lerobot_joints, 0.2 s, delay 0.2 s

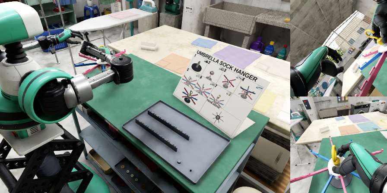R joints 98 14 -92 99 37 -74 137, 556 137 1006, 31 59 -75, 88 -48 0, 45, tips 15 17 125, 24 77 126, 6 76 125, -10 41 66, -21 40 60. L joints 152 109 -147 120 154 -4 -94, 542 334 1073, 83 -18 -52, -42 41 -81, 18, tips 15 -30 125, 24 -63 125, 6 -63 125, -10 -40 66, -21 -39 60. Torso joints 237. Base. Camera -176 -811 1578, 61 50 -61, 63 -77 0
{"right_j1.pos": 97.8, "right_j2.pos": 13.7, "right_j3.pos": -92.2, "right_j4.pos": 98.5, "right_j5.pos": 37.5, "right_j6.pos": -74.1, "right_j7.pos": 136.7, "right_grip.pos": 47, "right_thumb_x.pos": 14.9, "right_thumb_y.pos": 16.6, "right_thumb_z.pos": 124.8, "right_index_x.pos": 23.9, "right_index_y.pos": 77.1, "right_index_z.pos": 125.8, "right_middle_x.pos": 6.3, "right_middle_y.pos": 76.5, "right_middle_z.pos": 125.4, "right_ring_x.pos": -9.8, "right_ring_y.pos": 40.6, "right_ring_z.pos": 65.9, "right_little_x.pos": -21.0, "right_little_y.pos": 39.5, "right_little_z.pos": 59.5, "left_j1.pos": 152.3, "left_j2.pos": 109.2, "left_j3.pos": -146.5, "left_j4.pos": 120.2, "left_j5.pos": 153.6, "left_j6.pos": -4.3, "left_j7.pos": -93.9, "left_grip.pos": 19, "left_thumb_x.pos": 15.2, "left_thumb_y.pos": -30.4, "left_thumb_z.pos": 124.5, "left_index_x.pos": 24.0, "left_index_y.pos": -63.2, "left_index_z.pos": 125.2, "left_middle_x.pos": 5.9, "left_middle_y.pos": -63.3, "left_middle_z.pos": 125.5, "left_ring_x.pos": -9.8, "left_ring_y.pos": -40.1, "left_ring_z.pos": 65.8, "left_little_x.pos": -21.1, "left_little_y.pos": -38.8, "left_little_z.pos": 59.5, "t1.pos": 236.9, "forward.pos": 0.0, "left.pos": 0.0, "turn_left.pos": 0.0}

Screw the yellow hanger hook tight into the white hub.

{"right_j1.pos": 98.9, "right_j2.pos": 23.8, "right_j3.pos": -93.6, "right_j4.pos": 92.9, "right_j5.pos": 64.8, "right_j6.pos": -38.1, "right_j7.pos": 90.0, "right_grip.pos": 48, "right_thumb_x.pos": 14.7, "right_thumb_y.pos": 16.6, "right_thumb_z.pos": 124.8, "right_index_x.pos": 23.9, "right_index_y.pos": 77.1, "right_index_z.pos": 125.7, "right_middle_x.pos": 6.3, "right_middle_y.pos": 75.7, "right_middle_z.pos": 125.4, "right_ring_x.pos": -9.8, "right_ring_y.pos": 40.6, "right_ring_z.pos": 65.9, "right_little_x.pos": -21.5, "right_little_y.pos": 39.7, "right_little_z.pos": 59.0, "left_j1.pos": 152.0, "left_j2.pos": 109.1, "left_j3.pos": -146.1, "left_j4.pos": 120.2, "left_j5.pos": 153.6, "left_j6.pos": -4.3, "left_j7.pos": -93.8, "left_grip.pos": 18, "left_thumb_x.pos": 15.3, "left_thumb_y.pos": -30.3, "left_thumb_z.pos": 124.5, "left_index_x.pos": 24.0, "left_index_y.pos": -63.2, "left_index_z.pos": 125.2, "left_middle_x.pos": 5.9, "left_middle_y.pos": -63.3, "left_middle_z.pos": 125.4, "left_ring_x.pos": -9.9, "left_ring_y.pos": -40.0, "left_ring_z.pos": 65.8, "left_little_x.pos": -21.3, "left_little_y.pos": -39.3, "left_little_z.pos": 59.1, "t1.pos": 235.9, "forward.pos": 0.0, "left.pos": 0.2, "turn_left.pos": 0.0}
